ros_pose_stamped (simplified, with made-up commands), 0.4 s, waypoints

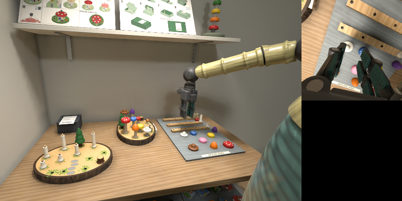R 788 -332 142, 0 1 -100, -5 -100 -1, 36. Base. Camera 99 239 480, 86 -42 -29, -42 -90 4
pose: {position: {x: 0.7884, y: -0.3321, z: 0.1419}, orientation: {x: -1.000, y: 0.024, z: 0.001, w: 0.003}}
gripper: {position: 0.0359}
base: {forward: 0.0000, left: 0.0000, turn_left: 0.000}

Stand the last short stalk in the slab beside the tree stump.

pose: {position: {x: 0.7938, y: -0.4779, z: 0.1354}, orientation: {x: -1.000, y: 0.012, z: 0.001, w: -0.001}}
base: {forward: -0.0001, left: 0.0000, turn_left: 0.000}
